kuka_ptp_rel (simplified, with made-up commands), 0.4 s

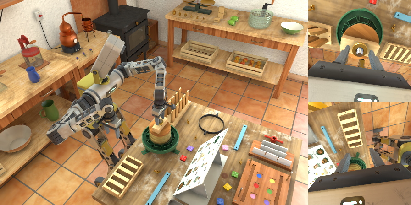R joints 126 66 -93 113 -63 112 141, 341 -292 351, 0 0 -100, -100 0 0, 58. L joints 114 10 -106 78 115 -85 63, 468 6 251, 0 0 -100, 0 -100 0, 57. Torso joints 409. Base. Camera 1005 -924 1358, -39 63 -67, 86 50 -3

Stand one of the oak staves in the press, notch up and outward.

R: PTP_REL {A1 -0.09, A2 -0.06, A3 -0.05, A4 0.06, A5 -0.06, A6 -0.12, A7 0.06}
L: PTP_REL {A1 4.90, A2 3.98, A3 -0.81, A4 1.46, A5 3.57, A6 -2.54, A7 6.81}
L: GRIP(28.4)
